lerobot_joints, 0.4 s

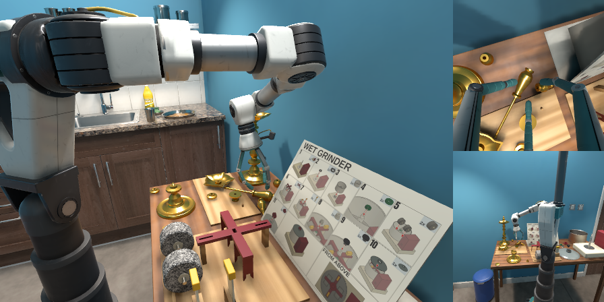R joints 91 56 -115 89 -101 76 48, 498 -380 70, -5 -25 -97, -98 20 0, 58, tips 0 -35 200, 31 18 199, -30 17 200. Torso joints 401. Base. Camera -297 -559 509, 87 34 -35, 34 -94 -5
{"j1.pos": 91.0, "j2.pos": 56.1, "j3.pos": -115.2, "j4.pos": 89.4, "j5.pos": -100.5, "j6.pos": 75.5, "j7.pos": 48.4, "grip.pos": 33, "thumb_x.pos": 0.0, "thumb_y.pos": -35.2, "thumb_z.pos": 199.7, "index_x.pos": 30.9, "index_y.pos": 17.7, "index_z.pos": 199.2, "middle_x.pos": -30.2, "middle_y.pos": 17.4, "middle_z.pos": 199.7, "t1.pos": 401.0, "forward.pos": 0.0, "left.pos": 0.0, "turn_left.pos": 0.0}

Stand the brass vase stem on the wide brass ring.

{"j1.pos": 88.6, "j2.pos": 55.6, "j3.pos": -115.3, "j4.pos": 86.6, "j5.pos": -100.9, "j6.pos": 72.5, "j7.pos": 46.0, "grip.pos": 33, "thumb_x.pos": 0.0, "thumb_y.pos": -35.3, "thumb_z.pos": 199.7, "index_x.pos": 31.1, "index_y.pos": 17.7, "index_z.pos": 199.2, "middle_x.pos": -30.2, "middle_y.pos": 17.5, "middle_z.pos": 199.7, "t1.pos": 401.0, "forward.pos": 0.0, "left.pos": 0.1, "turn_left.pos": 0.0}
